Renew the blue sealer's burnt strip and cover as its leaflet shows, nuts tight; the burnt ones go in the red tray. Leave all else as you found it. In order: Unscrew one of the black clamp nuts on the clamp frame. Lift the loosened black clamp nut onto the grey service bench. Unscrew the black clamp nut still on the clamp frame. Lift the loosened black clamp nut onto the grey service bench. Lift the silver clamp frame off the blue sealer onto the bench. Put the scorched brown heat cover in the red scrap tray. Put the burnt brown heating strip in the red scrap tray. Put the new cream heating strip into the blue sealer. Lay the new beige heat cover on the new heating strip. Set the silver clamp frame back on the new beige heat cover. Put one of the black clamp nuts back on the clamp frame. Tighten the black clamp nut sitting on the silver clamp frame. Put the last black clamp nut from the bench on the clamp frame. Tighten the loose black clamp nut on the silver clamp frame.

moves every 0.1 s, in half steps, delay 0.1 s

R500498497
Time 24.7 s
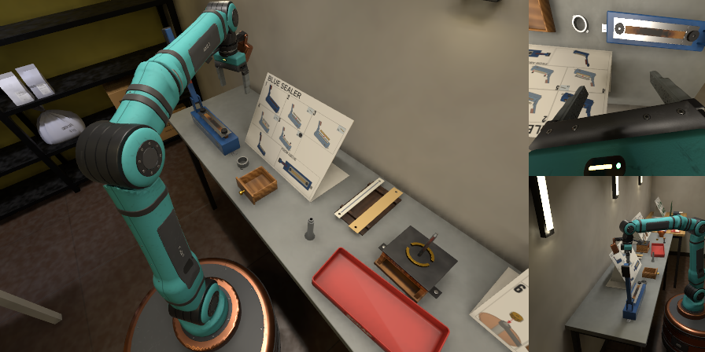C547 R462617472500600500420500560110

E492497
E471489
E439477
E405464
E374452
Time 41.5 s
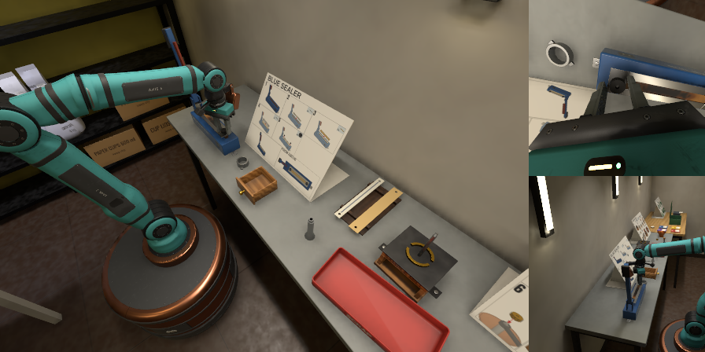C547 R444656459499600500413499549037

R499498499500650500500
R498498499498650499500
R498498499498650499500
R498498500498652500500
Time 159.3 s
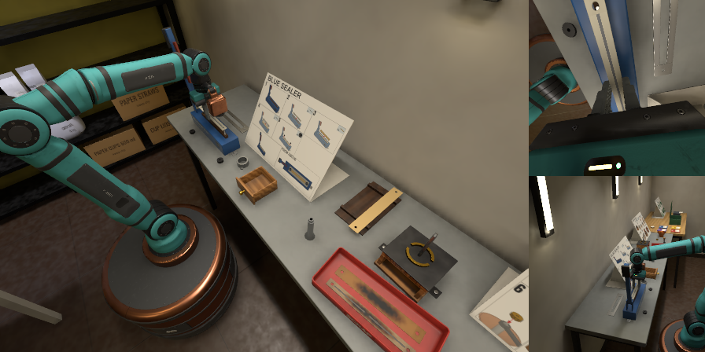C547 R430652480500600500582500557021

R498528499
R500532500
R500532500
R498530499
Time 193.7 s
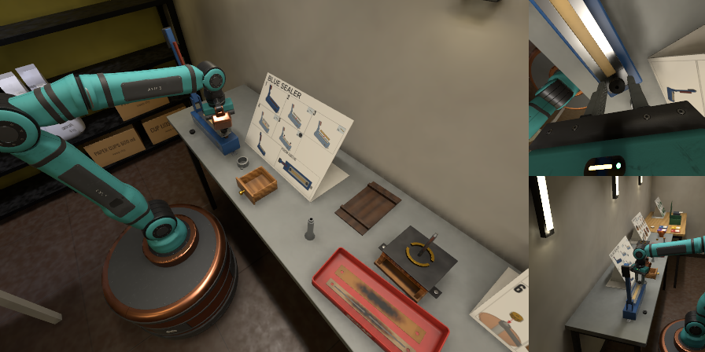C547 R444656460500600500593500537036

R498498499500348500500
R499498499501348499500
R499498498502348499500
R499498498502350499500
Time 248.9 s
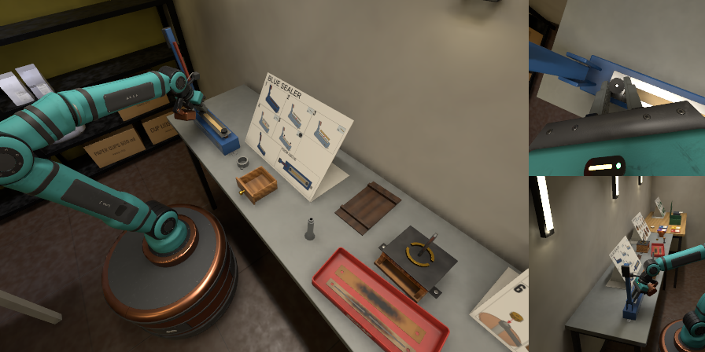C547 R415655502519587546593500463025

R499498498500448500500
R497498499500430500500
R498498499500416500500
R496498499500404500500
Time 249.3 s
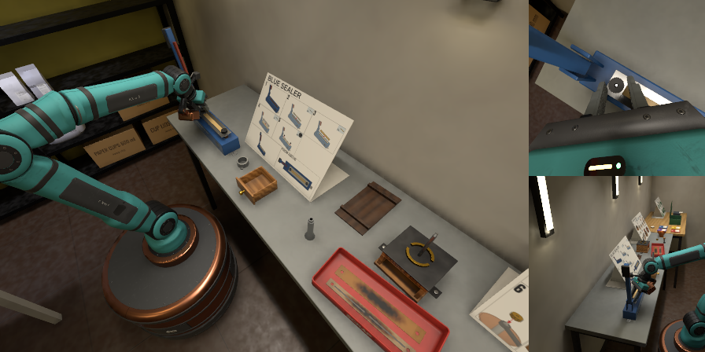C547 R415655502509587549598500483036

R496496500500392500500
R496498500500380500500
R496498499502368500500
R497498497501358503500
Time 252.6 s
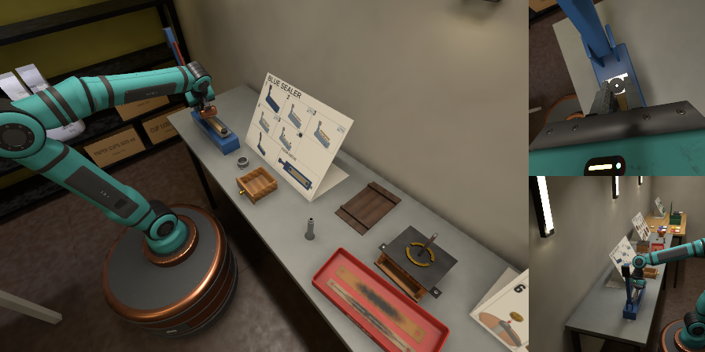C547 R415655502482587546593499538025

R502498499502600500500
R502498498502594502500
R502498498502576502500
R500498498502548502500
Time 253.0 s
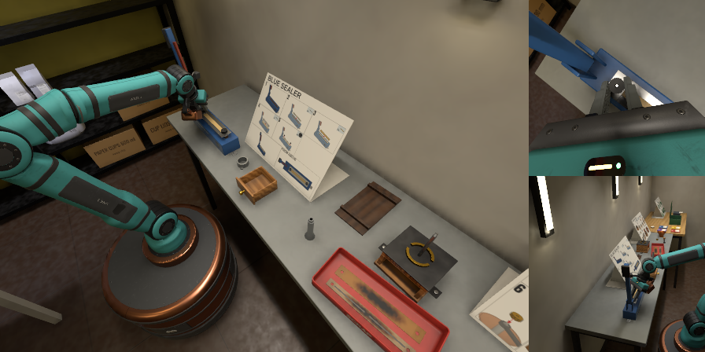C547 R415655502509587549598499483025

hold
hold
hold
hold
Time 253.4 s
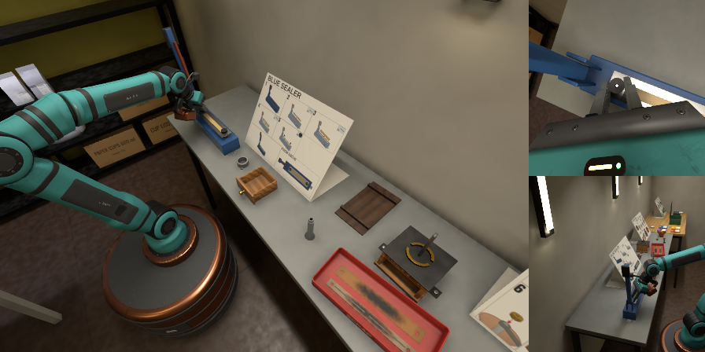C547 R415655502519587546593500463025

hold
R499498498500488500511
R499498498500472500500
R499498498500448500500
R497498499500430500500
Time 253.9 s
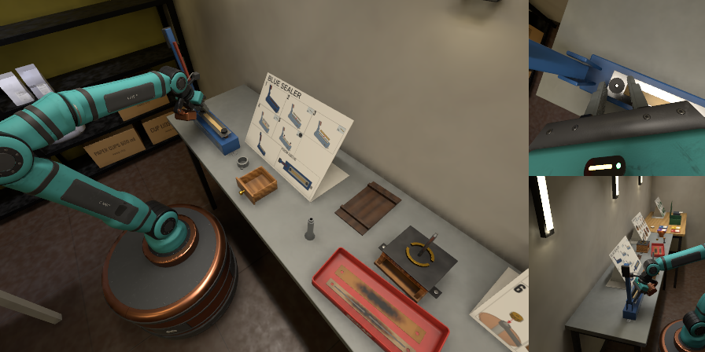C547 R415655502517587547594500467036

R498498499500416500500
R496498499500404500500
R496496500500394500500
R496496500500384500500
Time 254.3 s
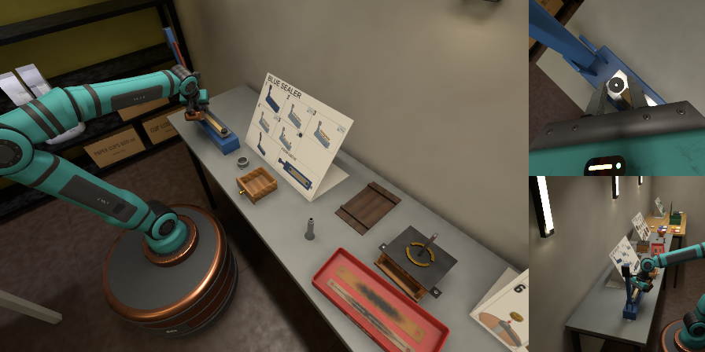C547 R415655502497587549600500506036

R496498499502372502500
R497498497501362503500
R496498495501354503500
R497498495502352501500
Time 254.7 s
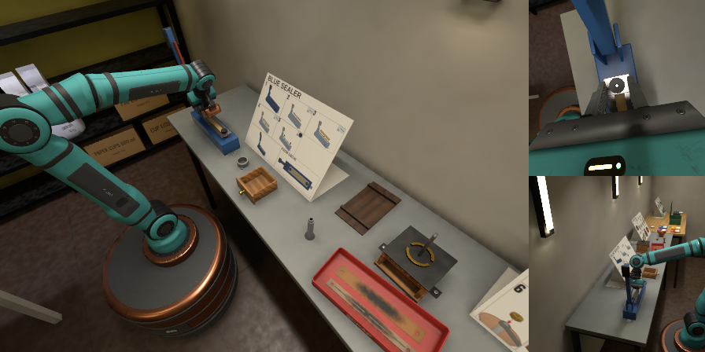C547 R415655502468587538576500565036

R498498494500350500500
R499498494498350501500
R498498494498350501500
R500498494498356502500
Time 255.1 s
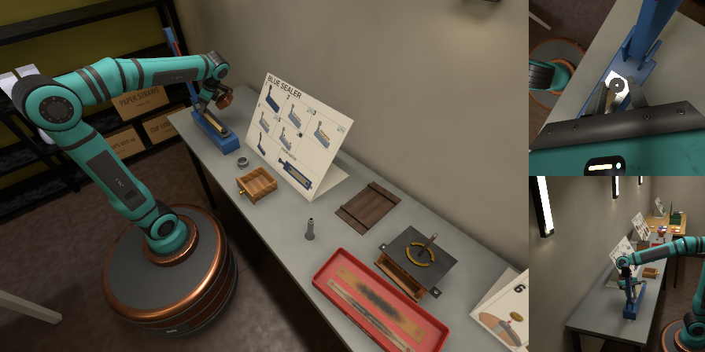C547 R414655501451587505508499600036

R500498496498368502500
R501496496497392501500
R501496498497430501500
hold
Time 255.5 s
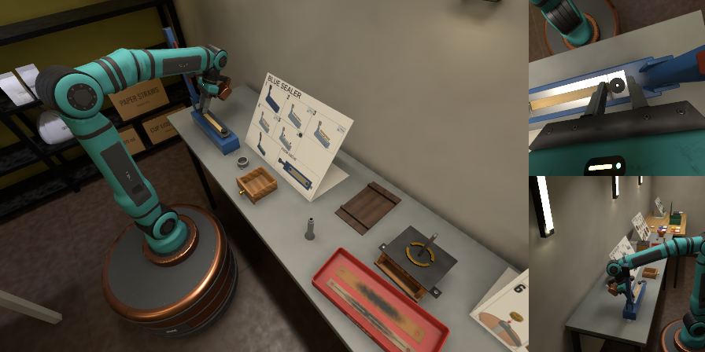C547 R415655501458587473446500584036

hold
hold
hold
hold
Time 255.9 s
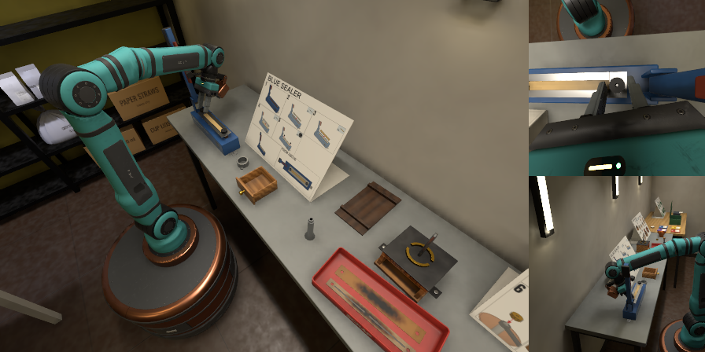C547 R415655501465586464428500570036

R499498499501512499464
R497498497501530499500
R497498497501568499500
R496498499501604501500
R497498500502630501500
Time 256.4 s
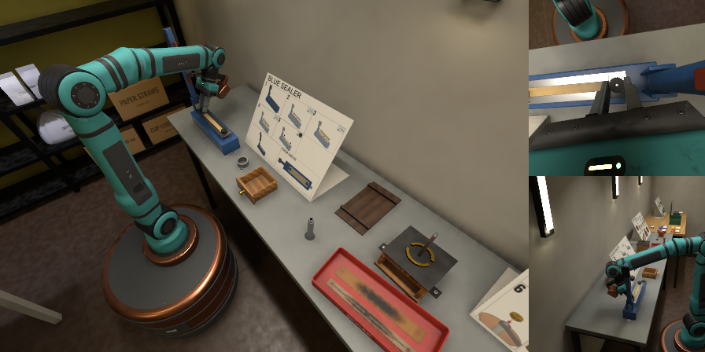C547 R415655501461587469438500578025

R497498501500642500500
R497498501500646500500
R500498502498648500500
R500498502498648502500
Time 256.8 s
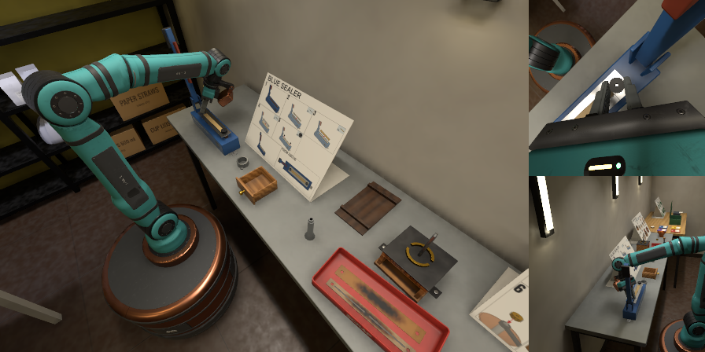C547 R414655501450587498494499600025

R500498500499648502500
R501498502501644502500
R502498499501640502500
R501498499501630501500
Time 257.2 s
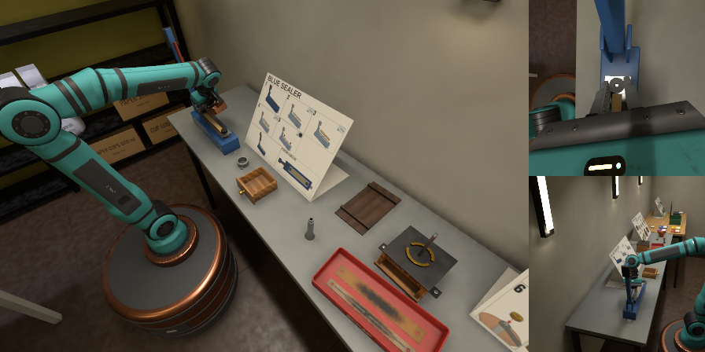C547 R415655502466587536573500568025

R501498498502620501500
R501498498501608503500
R500498498501600502500
R502498498502594502500
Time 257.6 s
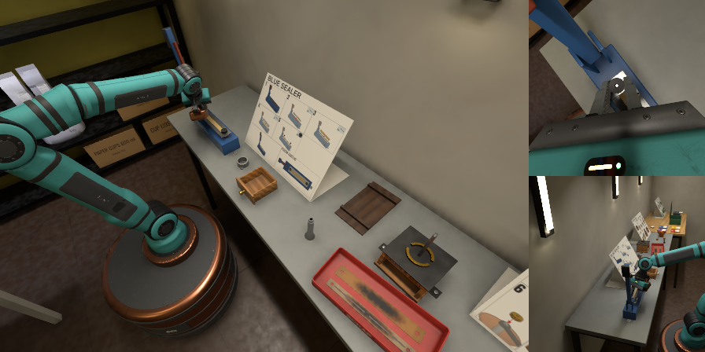C547 R415655502496587550600499509024

R502498498502576502500
R500496498502548502500
hold
hold
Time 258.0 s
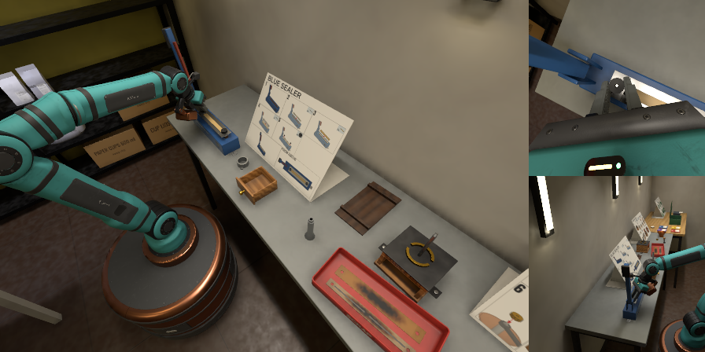C547 R415655502518587547594499466024

hold
hold
hold
R499498498501488502512
R499498498501472502500
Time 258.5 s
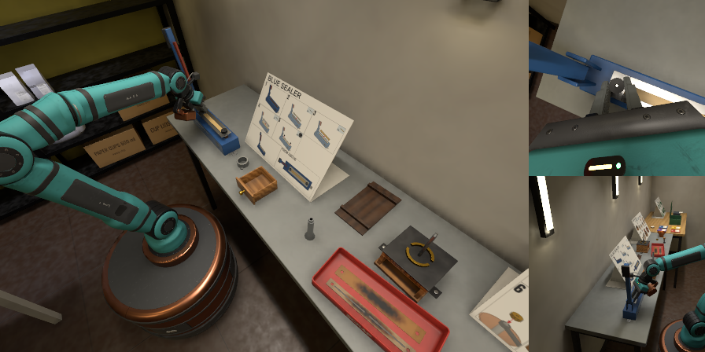C547 R415655502519587546593499463024

R499498498500450500500
R497498499500430500500
R498498499500416500500
R496498499500404500500
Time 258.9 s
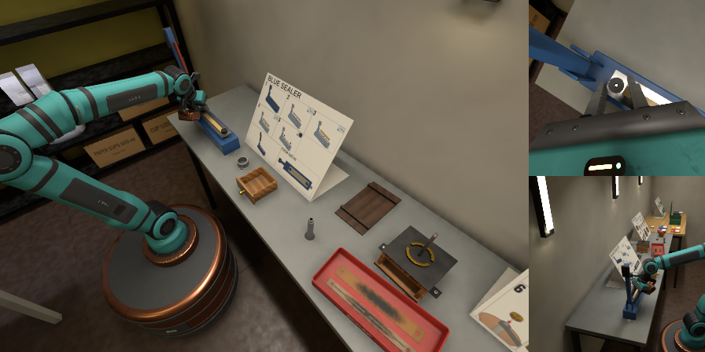C547 R415655502509587549598500482036

R496498500502394500500
R496498500502384500500
R496498499502372500500
R497496497502362501500
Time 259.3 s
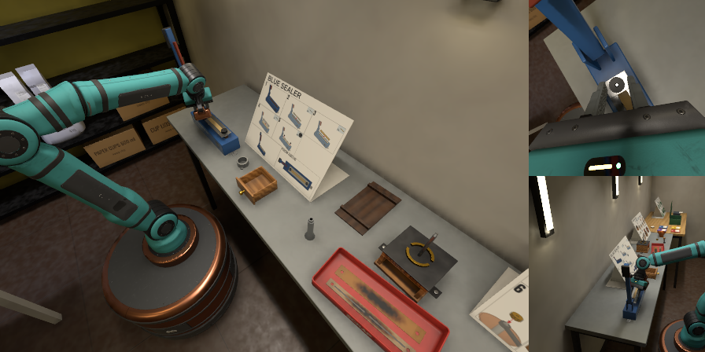C547 R415656502483587546594500535036

R496498495500354500500
R497498495499352502500
R496498495498350501500
R499498494498350501500
